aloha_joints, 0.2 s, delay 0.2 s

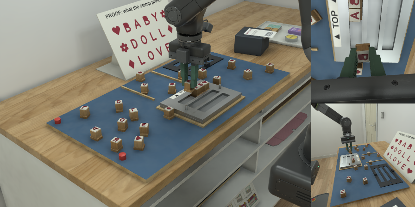R joints -10 30 100 1 51 96, 481 13 98, 0 1 -100, -100 -6 0, 19. Torso joints 459. Camera -111 864 604, 57 -67 -48, -77 -63 -4
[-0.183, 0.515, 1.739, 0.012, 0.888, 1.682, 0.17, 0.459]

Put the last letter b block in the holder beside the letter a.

[-0.107, 0.550, 1.701, 0.001, 0.892, 1.724, 0.00, 0.459]
